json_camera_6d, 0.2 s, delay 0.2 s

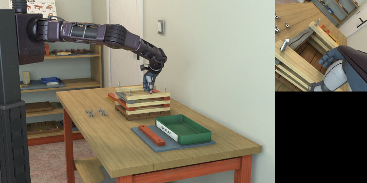R 52 -6 1814, 0 97 23, -33 -21 92, 47, tips 13 10 105, 18 68 106, 3 69 106, -11 69 102, -23 71 92. Base. Camera 544, -1 -97 -23
{"arm": {"position": [0.052, -0.006, 1.814], "rotation": [-0.943, 0.080, -0.322, -0.332, -0.214, 0.919], "gripper": 0.047, "thumb": [0.013, 0.010, 0.105], "index": [0.018, 0.068, 0.106], "middle": [0.003, 0.069, 0.106], "ring": [-0.011, 0.069, 0.102], "little": [-0.023, 0.071, 0.092]}, "base": [0.000, 0.000, 0.000]}

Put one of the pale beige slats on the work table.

{"arm": {"position": [0.053, 0.014, 1.820], "rotation": [-0.943, 0.080, -0.322, -0.332, -0.215, 0.919], "gripper": 0.023, "thumb": [0.013, 0.022, 0.105], "index": [0.018, 0.056, 0.106], "middle": [0.003, 0.057, 0.106], "ring": [-0.011, 0.057, 0.102], "little": [-0.023, 0.060, 0.092]}, "base": [0.000, 0.000, 0.000]}
